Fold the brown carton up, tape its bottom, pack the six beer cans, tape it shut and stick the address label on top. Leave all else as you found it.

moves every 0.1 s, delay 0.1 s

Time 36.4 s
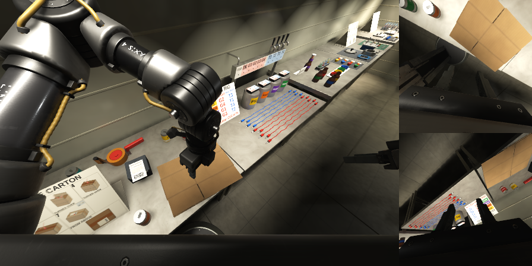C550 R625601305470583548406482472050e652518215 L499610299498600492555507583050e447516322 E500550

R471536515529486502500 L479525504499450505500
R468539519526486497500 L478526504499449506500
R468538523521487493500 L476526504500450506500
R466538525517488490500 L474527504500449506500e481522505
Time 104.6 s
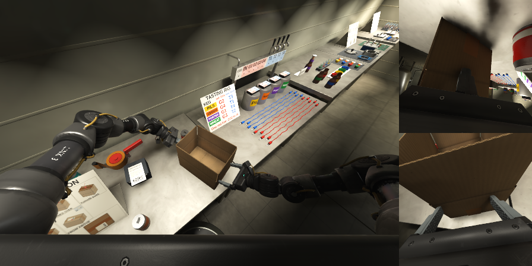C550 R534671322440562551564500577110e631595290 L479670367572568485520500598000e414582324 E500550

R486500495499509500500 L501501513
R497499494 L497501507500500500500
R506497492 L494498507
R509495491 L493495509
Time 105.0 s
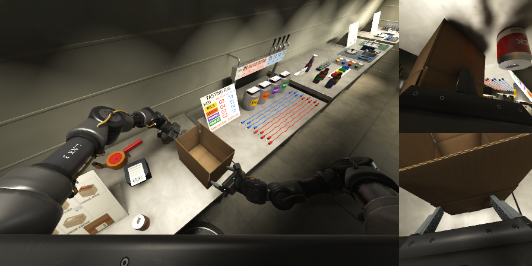C550 R528670319450566556575500566109e625603290 L479671374568572486521500598000e423582325 E500550

R507496492 L494496508
R504498495 L496498504
L498499501
hold
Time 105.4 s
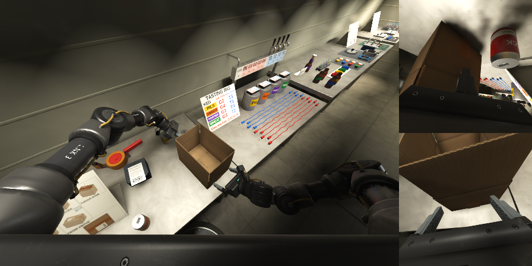C550 R531669317450566556575500567109e627602288 L477669377568572486521500598000e424583325 E500550

hold
hold
R509492502496505503500 L497488501500500500540
R519483504491510505500 L494476501500500500540
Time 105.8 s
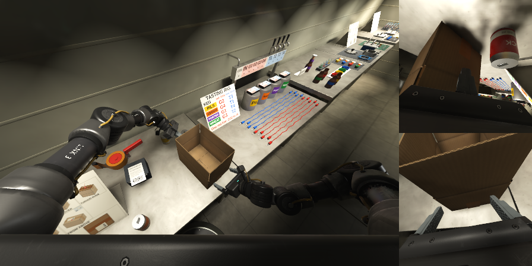C550 R531669316450566556575501566109e627602288 L476669376568572485521500598000e424583325 E500550

R531474507486514507500 L494472501500500500540
R539468511483518508500 L495475501499499500540
R543465514482520508500 L490474506496493502540
R544463516481521508500e524434497 L484473512492485505540
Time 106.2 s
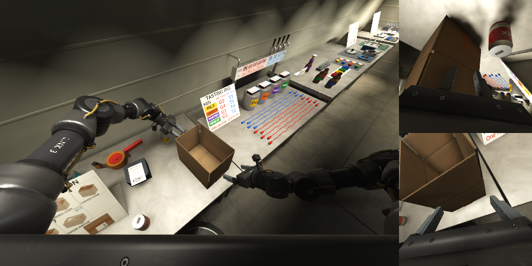C550 R547655321455573552588524541109e640579288 L473656378568573487517502599054e415571326 E500550

R545463517480523507500e520435495 L476480516485473508530
R545463518479524506500e516444491 L473490517480464510500
R544462518479525505500 L474498517478459509500
R544463518479526504500 L478503515478458508500
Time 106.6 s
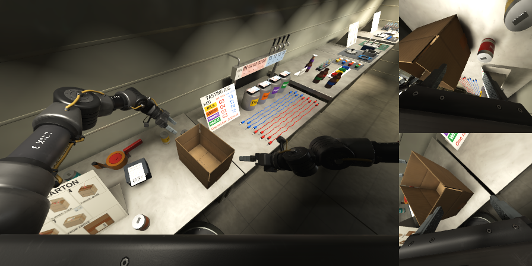C550 R566639329464582544592540500109e648555284 L463650385561579498467527590084e410565326 E500550

R544462518478528503500 L482507512478457507500
R544461517478529502500 L485508509478456506500
R542463514479529500500 L488509505478456505500
R538468510480527498500 L491510503479456504500
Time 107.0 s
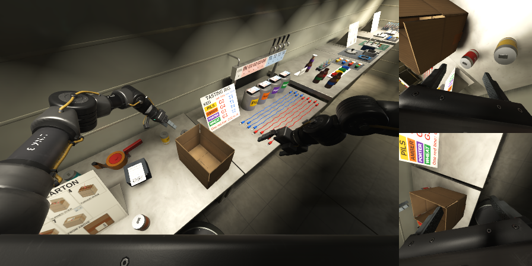C550 R584623335475592529580536452109e648541280 L456654389552585508420545539084e408568325 E500550

R527479506485521498500e491477507 L494510501479455504500
R516492503490514498500e493486507 L497510498479454503500
R508499501495508498500 L500509495480455502500
R504500501497504499500 L501509492479456502500
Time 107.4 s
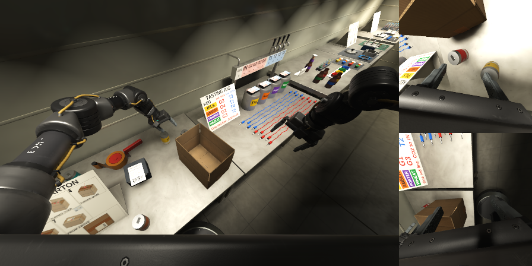C550 R592617337483597519567526430109e646534282 L454657389542590512413544476084e409571324 E500550

L504509489479455503500
L505510487479456504500
L504510486479458505500
L503511486479461505500
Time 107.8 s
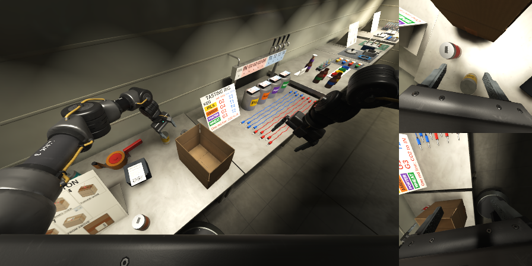C550 R593617337484597518565524428109e645534283 L456662384529595506455519413084e416577325 E500550

L502511490484471504500
L501510494490482503500
L500507496495491502500
L499505498497495502500
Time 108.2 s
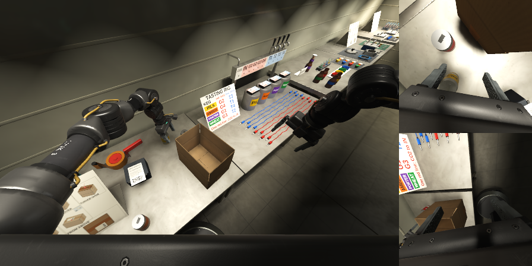C550 R593617337484597518566524428109e645534283 L456666380525597498483502401084e425578326 E500550

hold
hold
hold
B504500495
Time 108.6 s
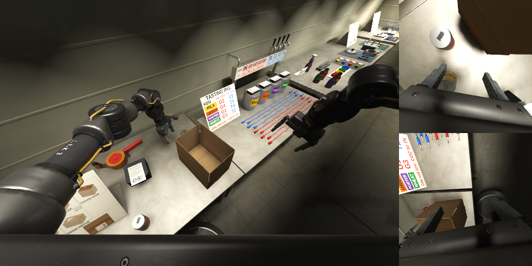C550 R593617337484597518566524428109e645534283 L456667380524597497486500401084e429578327 E500550

B513500481
L501500501 B524499465
R503502503 L503502503 B529499457
B526499464
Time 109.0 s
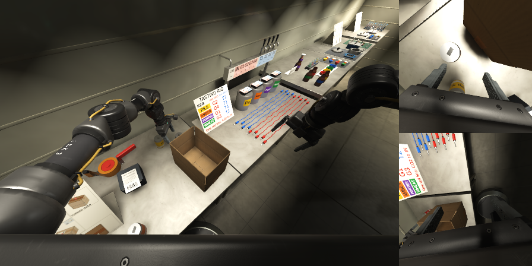C550 R593617337484597518566524428109e645534285 L457666381524597497486501401084e428578325 E500550

R502502501 B515500480
R497498496
L495496493
hold
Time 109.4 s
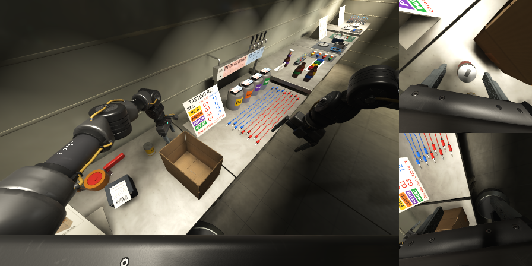C551 R592618336483597517565524428109e645534280 L456667379523597496486499401084e429578324 E500550

R499498498
hold
hold
hold
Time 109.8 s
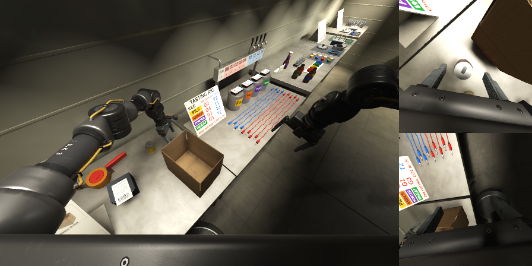C550 R593618337484597518565524428109e645534283 L456667380523597497486500401084e429578326 E500550

L498498498
hold
hold
L500488501
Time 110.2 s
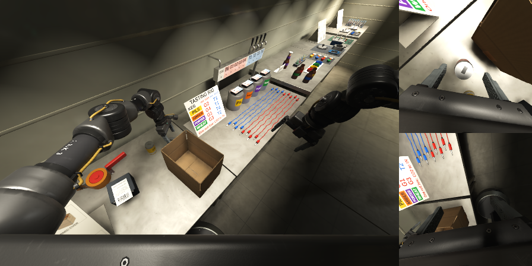C550 R593617337484597518566524428109e646534284 L456666381524597497486500401084e430578327 E500550

L499476502e478482502
L498471501e478477503
L498474499e484480501
L501476500501499498500e484483500
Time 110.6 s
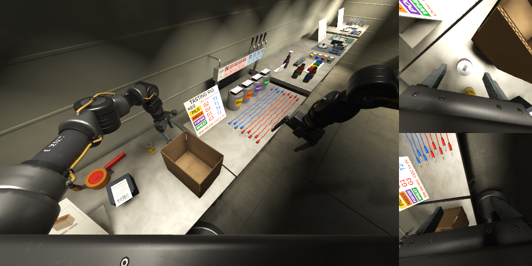C550 R593618337484597518566524428109e645534283 L455657380523597497486500401084e422572327 E500550

L504480504503498496500
L508498506504498495500
L507516504503499495500
L502516499500501499500
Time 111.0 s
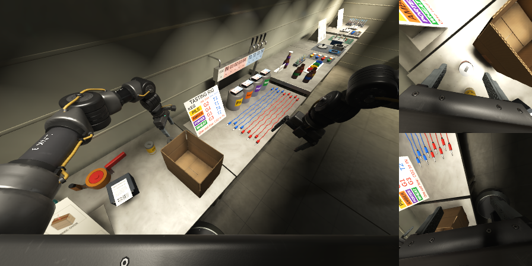C550 R593617337484597518566524428109e645534283 L458654382529596502488506401084e416570327 E500550

L496511494496502504500
L495517493496502505500
L495527494498501504500
L496530497499501502500
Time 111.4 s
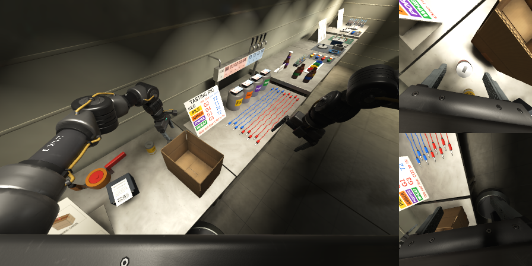C550 R593617337484597518566524428109e645534283 L456661380525597497486501401084e421572327 E500550

L497525500
L499516500
L500509500
hold
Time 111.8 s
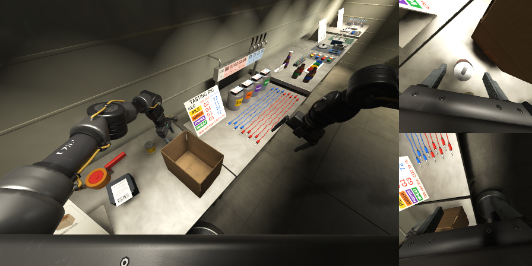C550 R593617337484597518566524428109e646534283 L456670380524597496485500401084e428578326 E500550

hold
hold
hold
L500516500
L500531499500499500487
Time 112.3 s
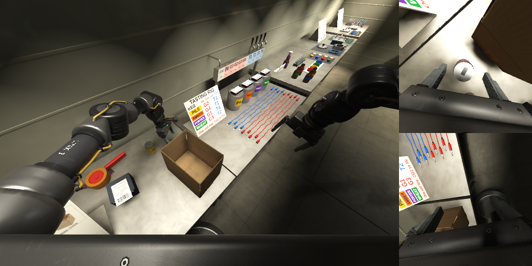C550 R593617337484597518566524428109e645534283 L456670380524597496485500401084e428579326 E500550

L501536500
L501531502501500500468
L501518501
L499507500500500500500
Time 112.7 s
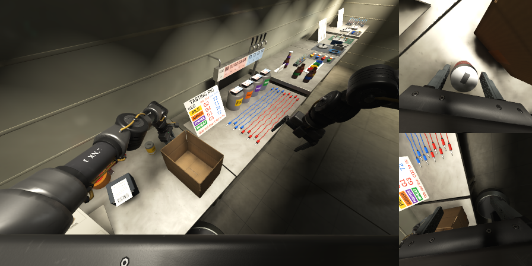C550 R592618337484597518566524428109e645534283 L455685380524597497485500401057e441589323 E500550

hold
L499502500
L499494500500500500494e488489505
L499483499e475479509
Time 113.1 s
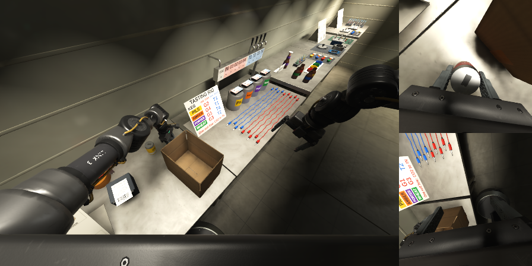C550 R593617337484597518566524428109e645534283 L456685380524597496485500401057e440588324 E500550

L499470500500503500500e471471511
L498460500500509500500
L496449500500522500500
L495442499500536499500
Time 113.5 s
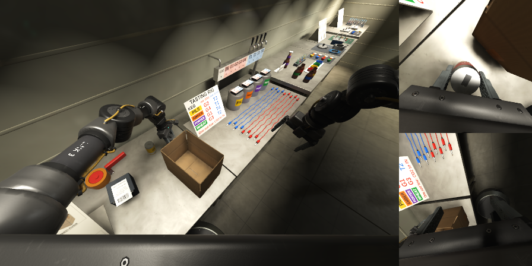C550 R593617337484597518566524428109e646534283 L455671380524597495476500403057e431574328 E500550

L495443498501546498500
L495450496502550497500
L495457492502552497500
L496463488503552497500e506466500
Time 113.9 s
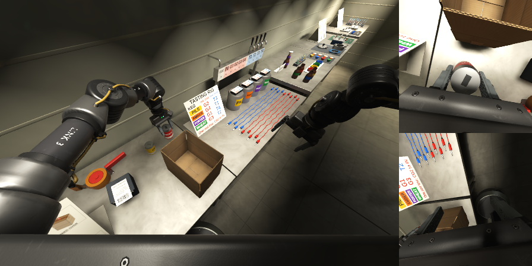C550 R593618337484597518566524428109e645534283 L453651379519597484426503433057e432560330 E500550

L498468485504552496500e500473500
L501471483504552496500e496472498
L504473480504552497500e491467497
L507474477504552498500e490463495
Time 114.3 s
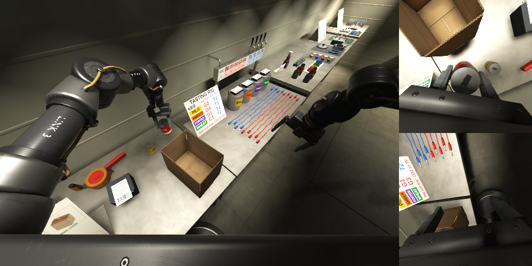C550 R593618337484597518566524428109e645534283 L453636372507597478401510514057e431543329 E500550

L509476474504552500500e494464494
L511478472504552502500e496467493
L515480469504551504500e503469493
L517482466503549506500
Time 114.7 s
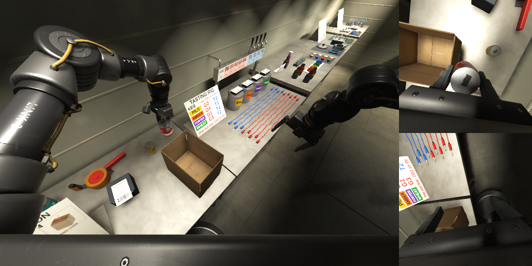C550 R593618337484597518566524428109e646534283 L457626361490598486440506580057e429528327 E500550

L522488462502541507500
L524495460501531506500
L520503469500518504500
L513509481
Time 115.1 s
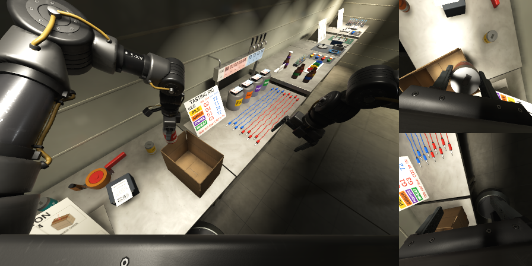C550 R593618337484597518566524428109e645534283 L465622347477597497487500599057e435521325 E500550

L506510491
L503507495
hold
hold
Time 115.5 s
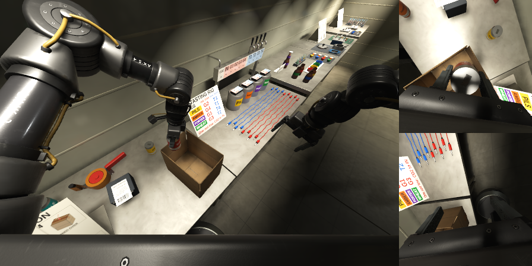C550 R593618337484597518566524428109e646534283 L469626341476597498492500600057e439523325 E500550

hold
hold
L500513501
L500529501
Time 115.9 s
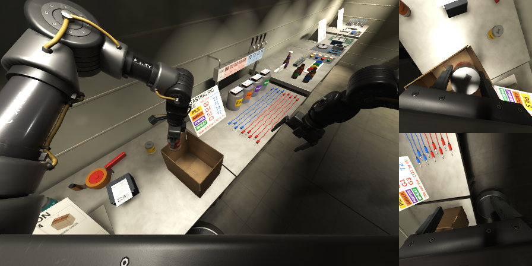C550 R593618337484597518566524428109e645534283 L469626342476597498492500600057e439524326 E500550

L500542500
L500549500
L500552500e503547508
L500553500e503548506
